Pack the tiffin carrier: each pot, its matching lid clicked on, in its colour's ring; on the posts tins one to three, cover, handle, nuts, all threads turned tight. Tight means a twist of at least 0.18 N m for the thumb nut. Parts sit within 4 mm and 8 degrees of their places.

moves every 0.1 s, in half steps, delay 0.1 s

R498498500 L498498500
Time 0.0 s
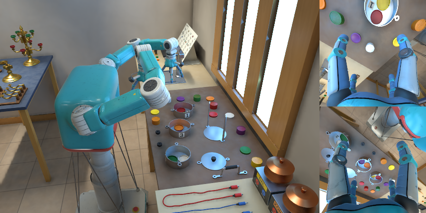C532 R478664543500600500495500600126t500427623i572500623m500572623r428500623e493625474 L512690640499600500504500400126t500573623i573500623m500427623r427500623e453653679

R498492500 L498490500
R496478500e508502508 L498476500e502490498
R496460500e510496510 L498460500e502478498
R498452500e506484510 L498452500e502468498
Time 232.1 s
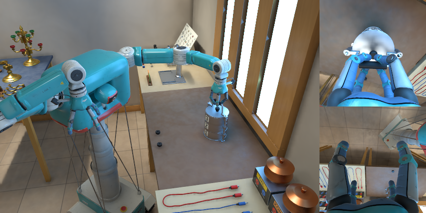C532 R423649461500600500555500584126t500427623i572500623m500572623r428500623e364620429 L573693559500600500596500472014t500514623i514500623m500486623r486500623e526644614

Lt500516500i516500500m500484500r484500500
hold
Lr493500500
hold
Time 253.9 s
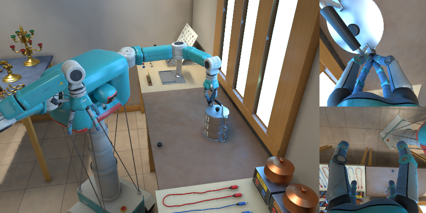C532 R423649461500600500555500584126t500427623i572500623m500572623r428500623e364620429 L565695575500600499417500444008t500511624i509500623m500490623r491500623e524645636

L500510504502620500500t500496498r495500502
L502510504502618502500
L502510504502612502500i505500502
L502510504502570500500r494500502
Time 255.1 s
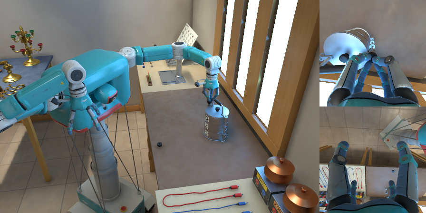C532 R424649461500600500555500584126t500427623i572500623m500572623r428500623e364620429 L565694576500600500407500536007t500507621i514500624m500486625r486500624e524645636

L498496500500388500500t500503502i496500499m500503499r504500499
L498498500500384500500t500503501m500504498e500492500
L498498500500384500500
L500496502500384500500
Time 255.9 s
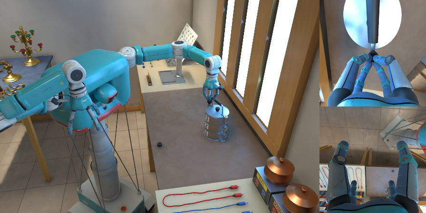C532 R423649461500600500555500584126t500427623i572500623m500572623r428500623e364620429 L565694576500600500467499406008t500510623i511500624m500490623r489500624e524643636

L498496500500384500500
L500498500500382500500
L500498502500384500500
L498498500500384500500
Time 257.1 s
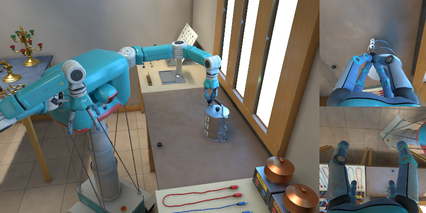C532 R423649461500600500555500584126t500427623i572500623m500572623r428500623e364620429 L565694576500600500576500565008t500510623i511500624m500490623r489500624e524644636

L500496502500384500500
L500498500500392500500
L498508500500436500500
L498516502500494500500
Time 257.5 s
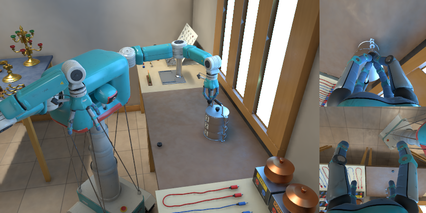C532 R423649461500600500555500584126t500427623i572500623m500572623r428500623e364620429 L565694576500600501495499600008t500510623i511500624m500490623r489500624e524642636

L498512502500552500500
L498512502500596502500
L500512502502616502500
L498512502502618500500
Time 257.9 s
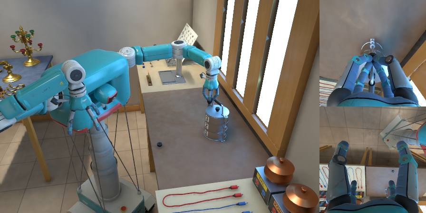C532 R423649461500600500555500584126t500427623i572500623m500572623r428500623e364620429 L565695575501600500529500596007t500510623i510500623m500490623r490500623e524643636

L498512502502618500500
L498512502502618502500
L498510504502620502500
L498510504502620500500
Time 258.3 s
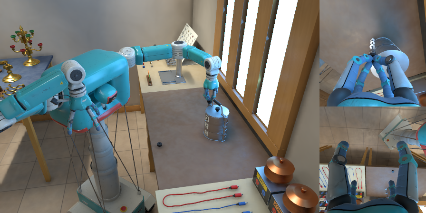C532 R423649461500600500555500584126t500427623i572500623m500572623r428500623e364620429 L565695575501600500595500530007t500510623i510500623m500490623r490500623e524643636

L498510502502620500500r499500500
L498510502502620500500m500499501
L498510504502620502500i502500501
L498510504502620502500
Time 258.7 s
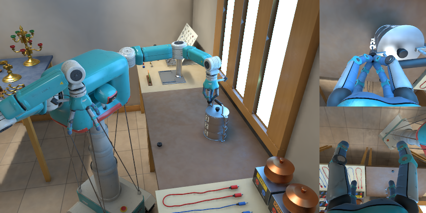C532 R423649461500600500555500584126t500427623i572500623m500572623r428500623e364620429 L565695575501600499584499445006t500510623i509500623m500491623r490500623e524644636

L500510502502618500500t500500501r498500501
L498510504502618500500i503500501m500498501
L498510504502620500500
L498510504502620502500m500497502
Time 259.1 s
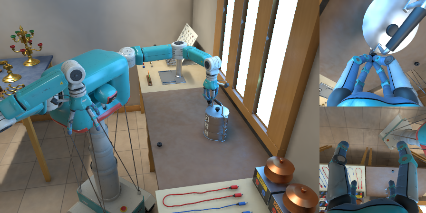C532 R423649461500600500555500584126t500427623i572500623m500572623r428500623e364620429 L565695575501600499523499403006t500510623i510500623m500491623r490500623e524644636

L498510504502620502500i502500501
L498510504502618500500
L498510506502620500500m500497501
L500510506502620500500
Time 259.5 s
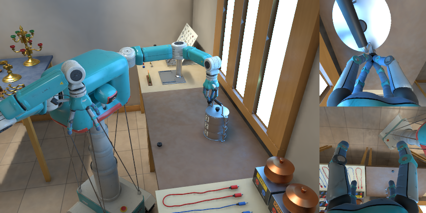C532 R423649461500600500555500584126t500427623i572500623m500572623r428500623e364620429 L565695575500600499440499420006t500510623i511500623m500491623r490500623e524644636

L500510504502618500500
L500510504502618500500t500502500i501500501m500497501
L498510502504620500500r499500501
L498510504504612500500t500502501
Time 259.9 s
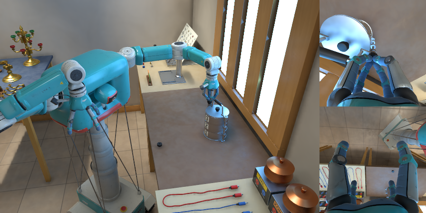C532 R423649461500600500555500584126t500427623i572500623m500572623r428500623e364620429 L565695575500600499400500506006t500510623i510500623m500490623r490500623e524645636

L498510504502572500500
hold
L498510504502506502500
hold
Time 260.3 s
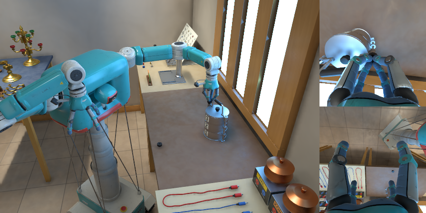C532 R423649461500600500555500584126t500427623i572500623m500572623r428500623e364620429 L565695575501600500411501546008t500510623i510500623m500489623r490500623e524645636

Lt500502501
hold
hold
L498502504500498500500m500499501r498500501
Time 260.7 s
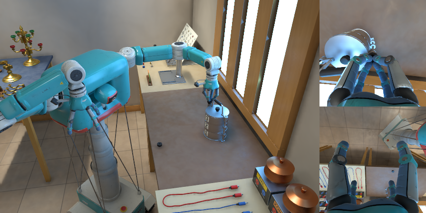C532 R423649461500600500555500584126t500427623i572500623m500572623r428500623e364620429 L565695575500600500411500546008t500510623i510500623m500489623r490500623e524645636

L498494504500492500500i502500501
L500490504500458502500
L498492502500416500500r501500500e500492500
L498496500500392500500t500499499i499500499m500501499r501500499e500492500
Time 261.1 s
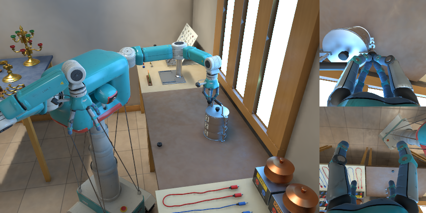C532 R423649461500600500555500584126t500427623i572500623m500572623r428500623e364620429 L565694576499600500403500524010t500512624i511500624m500488624r488500624e524644636

L500496500500386500500m500502499
L500496500500384500500
L498498500500384500500
L498498502498384500500
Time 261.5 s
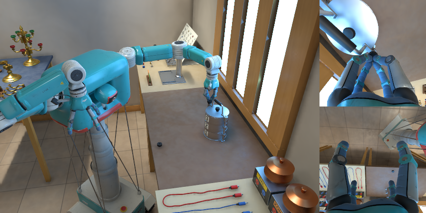C532 R423649461500600500555500584126t500427623i572500623m500572623r428500623e364620429 L565694576500600500418500442008t500511623i510500623m500489623r490500623e524643636

L498498502498382500500
L498496502500384500500
L498496500500384500500
L498498500500382500500
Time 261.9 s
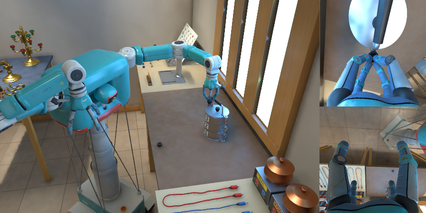C532 R423649461500600500555500584126t500427623i572500623m500572623r428500623e364620429 L565694576500600500481500402008t500511623i510500623m500490623r490500623e524643636

L500498500500382500500
L500498502500384500500
L498496502500384500500
L498496502500384500500
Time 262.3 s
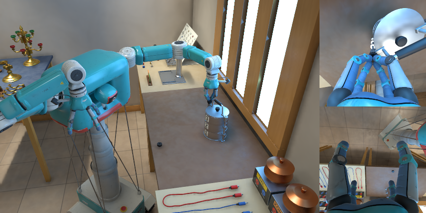C532 R423649461500600500555500584126t500427623i572500623m500572623r428500623e364620429 L565694576500600500572500430008t500511623i510500623m500490623r490500623e524643636

L498498500500384500500
L500498500500384500500
L500498500500382500500e502492500
L498496502500382500500
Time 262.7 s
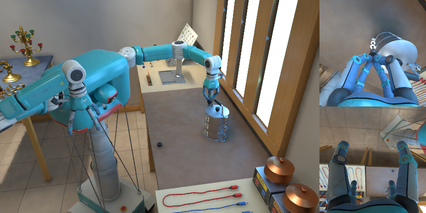C532 R423649461500600500555500584126t500427623i572500623m500572623r428500623e364620429 L565694576500600500600500499008t500511623i510500623m500490623r490500623e524643636

L498496502500384498500
L498498502500384500500
L498498500500384500500
L500498500500384500500
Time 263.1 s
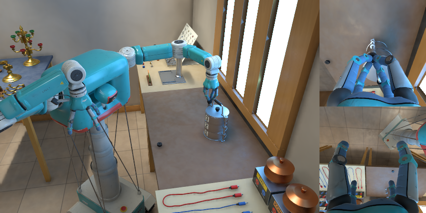C532 R423649461500600500555500584126t500427623i572500623m500572623r428500623e364620429 L565694576500600500556500583008t500511623i510500623m500490623r490500623e524642636

L500498500500386500500
L498504502498422500500
L498514502500476500500
L498514502500534500500
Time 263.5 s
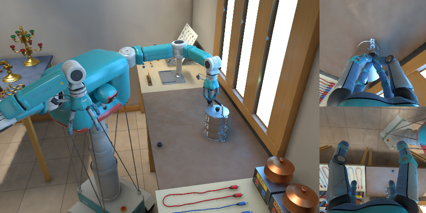C532 R423649461500600500555500584126t500427623i572500623m500572623r428500623e364620429 L565695576500600500493500600007t500511623i510500623m500490623r490500623e524643636

L498510502500586500500
L500510502502612500500
L500510502502618500500
L498510502502620500500i501500501m500499501
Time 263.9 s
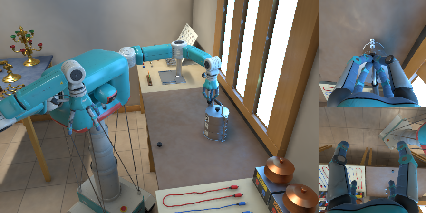C532 R423649461500600500555500584126t500427623i572500623m500572623r428500623e364620429 L565695575501600500553500585007t500510623i510500623m500490623r490500623e524643636

L498510502502618502500
L498510502502618502500m500498501r500500501
L498510502502620500500t500499501
L498510502502620500500
